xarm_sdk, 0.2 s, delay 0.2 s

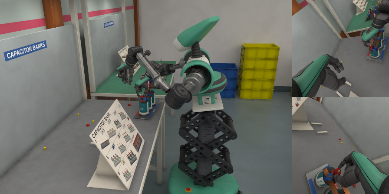R 422 22 157, 0 1 -100, 91 42 1, 12, tips 17 28 124, 16 65 126, 7 44 70, -10 41 62, -21 40 56. L 448 277 334, 0 -1 -100, -76 65 -1, 20, tips 15 -29 124, 24 -65 125, 6 -64 125, -10 -40 66, -21 -39 59. Base. Camera 85 1673 784, 17 -92 -36, -98 -17 -3
right.set_servo_cartesian([422.2, 22.3, 157.1, 179.6, -0.4, 115.1])
right.set_gripper_position(103)
right.move_thumb(16.9, 27.9, 124.3)
right.move_index(15.5, 64.7, 125.9)
right.move_middle(6.8, 44.2, 69.7)
right.move_ring(-10.1, 41.0, 62.2)
right.move_little(-21.4, 40.3, 56.0)
left.set_servo_cartesian([448.2, 277.2, 333.7, -179.7, -0.2, -130.3])
left.set_gripper_position(179)
left.move_thumb(15.1, -29.3, 124.0)
left.move_index(24.0, -64.8, 125.2)
left.move_middle(6.0, -64.3, 125.0)
left.move_ring(-9.7, -40.1, 66.1)
left.move_little(-21.4, -38.7, 59.3)
base.move(0.0, 0.0, 0.0)

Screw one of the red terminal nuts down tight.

right.set_servo_cartesian([422.2, 22.4, 157.2, 179.6, -0.4, 115.0])
right.set_gripper_position(52)
right.move_thumb(0.4, 32.3, 124.6)
right.move_index(30.0, 60.0, 126.0)
right.move_middle(6.8, 44.2, 69.3)
right.move_ring(-10.2, 41.0, 61.9)
right.move_little(-21.0, 40.3, 56.1)
left.set_servo_cartesian([448.2, 277.3, 333.7, -179.7, -0.2, -130.3])
left.set_gripper_position(178)
left.move_thumb(15.2, -29.1, 124.1)
left.move_index(24.0, -64.7, 125.2)
left.move_middle(6.0, -64.2, 125.0)
left.move_ring(-9.8, -40.1, 66.2)
left.move_little(-21.2, -38.8, 59.4)
base.move(0.0, -0.1, 0.0)
